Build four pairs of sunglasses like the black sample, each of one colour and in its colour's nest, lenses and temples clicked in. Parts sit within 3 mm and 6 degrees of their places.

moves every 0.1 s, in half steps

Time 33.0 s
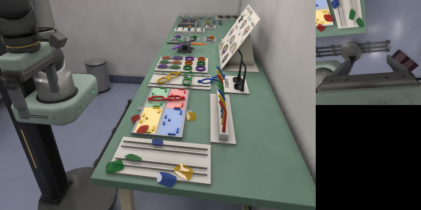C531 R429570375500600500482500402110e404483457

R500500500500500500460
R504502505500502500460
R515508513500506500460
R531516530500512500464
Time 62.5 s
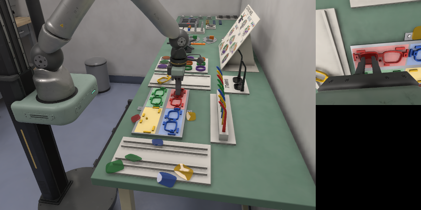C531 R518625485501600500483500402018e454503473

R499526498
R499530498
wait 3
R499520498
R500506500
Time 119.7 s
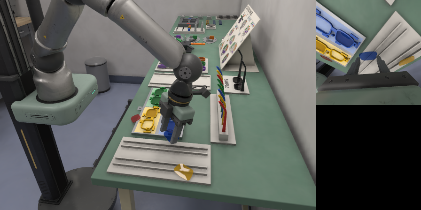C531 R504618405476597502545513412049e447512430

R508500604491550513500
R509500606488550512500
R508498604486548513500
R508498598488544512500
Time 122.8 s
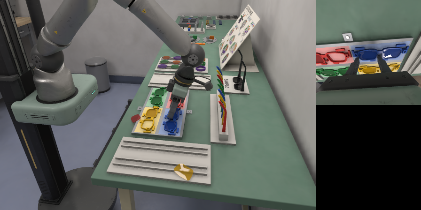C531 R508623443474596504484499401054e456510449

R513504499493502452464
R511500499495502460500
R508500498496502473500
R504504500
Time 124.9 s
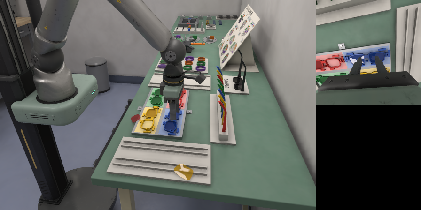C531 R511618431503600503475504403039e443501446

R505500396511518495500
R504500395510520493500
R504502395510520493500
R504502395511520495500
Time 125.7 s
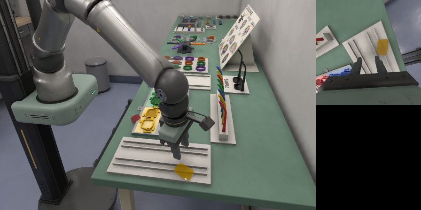C531 R513618382514597519448523418039e441516419

R504502412509516496500
R502502437507512497500
R502500462504506498500
R501500482
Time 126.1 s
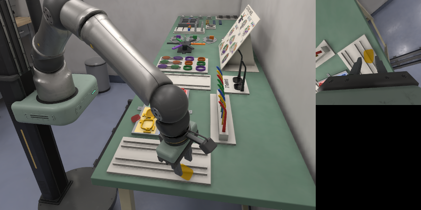C531 R513618369517596522442528423039e441524411

R501500497500502500500
hold
hold
R500510504504498505503
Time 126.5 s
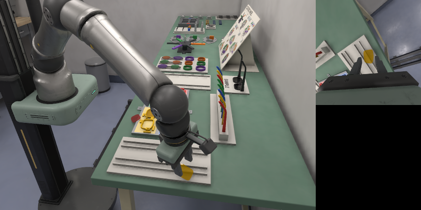C531 R513618369517596522442528424039e441525411

R499520507509498509500
R502526508508500507500
R502526508506500504500
R501520506503500503500
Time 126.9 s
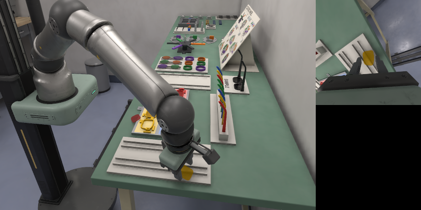C531 R514624371512595528441529425042e444530409

R500512504
R501504502
hold
hold
hold
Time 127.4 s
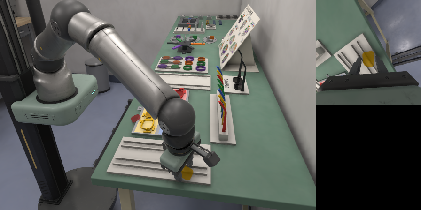C531 R514625372511595528441529425042e445531409

R500500500500500500489
hold
hold
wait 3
R499488503
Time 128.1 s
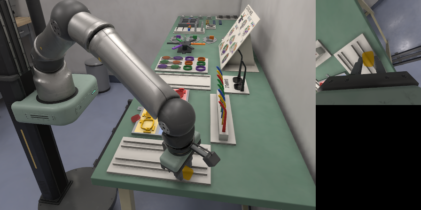C531 R514625372511595528441529425034e445531409

R498476505499496498500
R490472522495478494500
R479476541491458491500e470450516
R470484560488442488500e464440521
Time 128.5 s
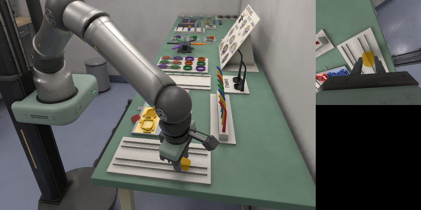C531 R512620375511596527451529418034e441524412

R465494571485430487500e462440527
R463498577484424485500e462444528
R463500577485424487500
R464500574486424489500
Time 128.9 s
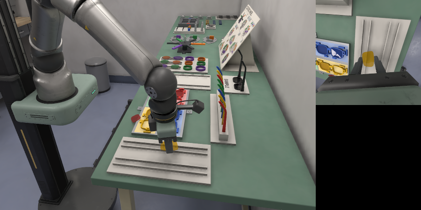C531 R503619393508598520511519402034e433511418

R465500576486424489500
R463500577487424491500
R462500575488424492500
R464500574489422494500
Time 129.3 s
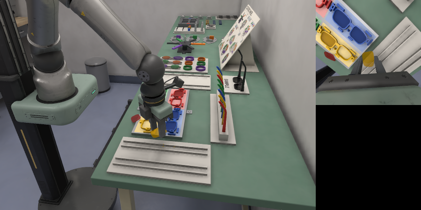C531 R496619408506599514560508420034e427502425

R464500574489424494500
R467500571489430496500
R470500560492438497500
R480500542496456500500
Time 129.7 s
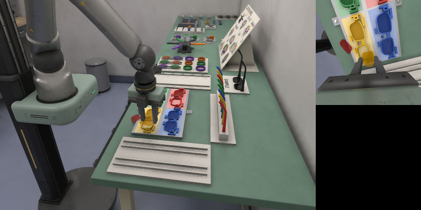C531 R488619426504600507595499470034e423497432

R489500525497474499500
R494500511500488500500
R499500503
hold
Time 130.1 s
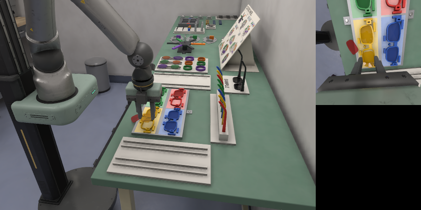C531 R486619429503600507598499482034e422496433

hold
R499508498
R501516497
R502522499
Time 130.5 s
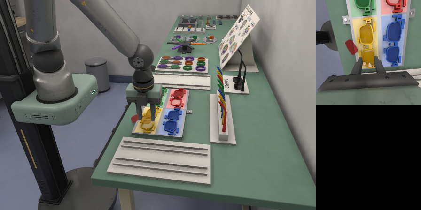C531 R487621429503600507598499482034e423497432

R501522502
R500516500
R500510500
hold
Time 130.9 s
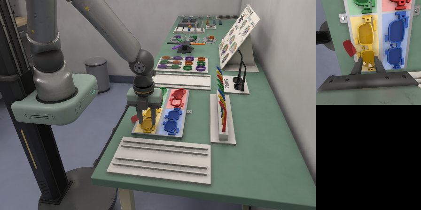C531 R487624429503600507598499482034e425498430

R500502500498500501510
R500502500500500500505
R500500500500500500500
hold
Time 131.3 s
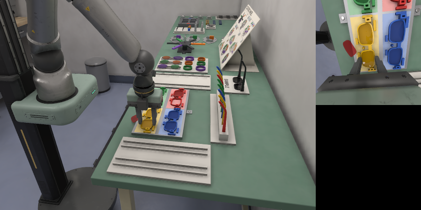C531 R487624429502600507598499482039e425498431

hold
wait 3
R500498500
R500496500
R500496500496500500500
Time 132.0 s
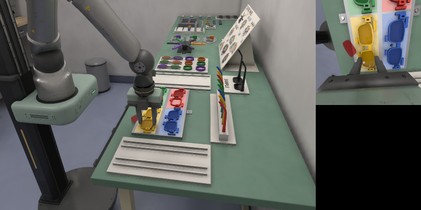C531 R487624429502600507598499482039e425498431

R497500499492500502469
R497502499493500503500
R499502498493500503500
R500502500
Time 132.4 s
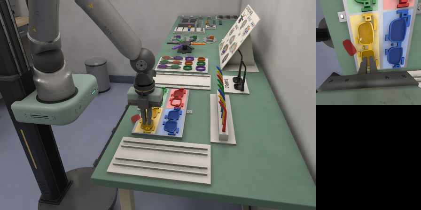C531 R486624429501600502598499481007e427497434

R499506503
R499510498
R500510500
R500514500
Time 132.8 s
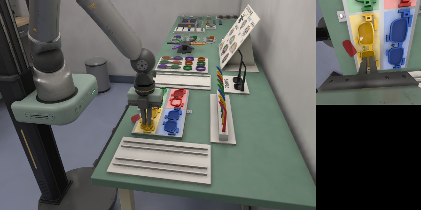C531 R486625429501600500598499482007e428497434

R500520500
R500522500
R500524500
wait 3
R500512500
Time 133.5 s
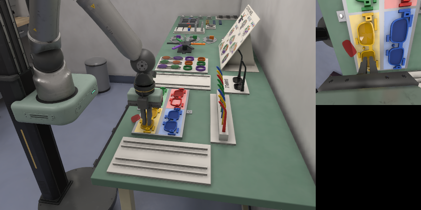C531 R486625429501600500598499482007e428497434

R498500501
R492482506502490495500
R484468512503478488536
R469474523505464478500
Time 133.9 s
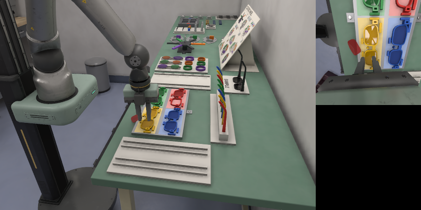C531 R484621431507600502600493493037e422495435

R460490532507450468500
R456496534506446466500
R460498532503450468500
R471500522500464476500
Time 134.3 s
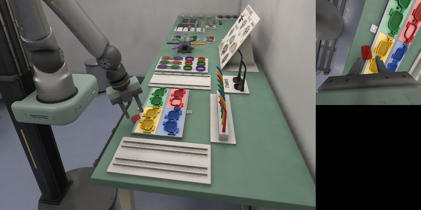C531 R475620438526596511592472527043e405492432

R482500513500480485500
R494500507501490493500
hold
hold
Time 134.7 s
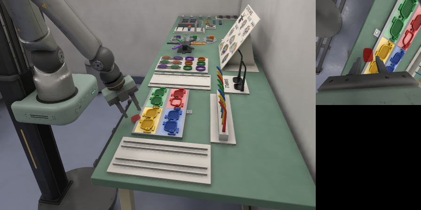C531 R473620439532594514587465536043e400492430

hold
R503510501
R503520503
R506524504
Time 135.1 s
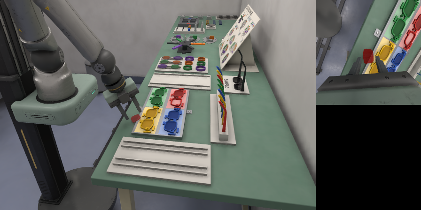C531 R474623440532594514587465536043e402493429

R507524506
R508520503
R504512500
hold
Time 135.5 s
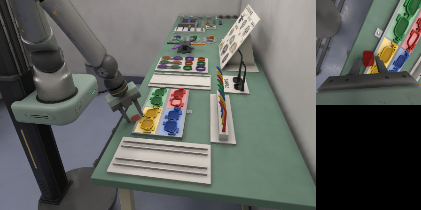C531 R475626440532594514587465536043e408495428

R500502500
hold
hold
R500500500500500500489
